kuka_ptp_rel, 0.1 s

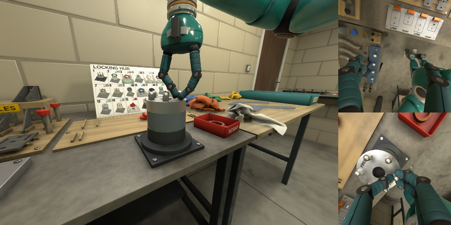R joints 85 86 -45 129 105 -98 -144, 369 -255 999, 0 0 -100, -86 -51 0, 1, tips 0 -10 145, 12 8 146, -12 9 147. L joints 27 135 19 85 -44 113 -72, 339 403 1263, 0 0 -100, 0 -100 0, 126, tips 0 75 145, 12 -74 147, -12 -74 147. Torso joints 436. Base. Head -40 15. Camera 175 -60 1021, 74 -62 -26, -64 -77 0

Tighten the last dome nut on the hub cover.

R: PTP_REL {A1 0.28, A2 0.23, A3 -0.47, A4 0.01, A5 0.04, A6 0.25, A7 12.29}
R: GRIP(0.0)
L: PTP_REL {A1 -0.05, A2 0.01, A3 0.01, A4 -0.03, A5 0.00, A6 -0.02, A7 -0.03}
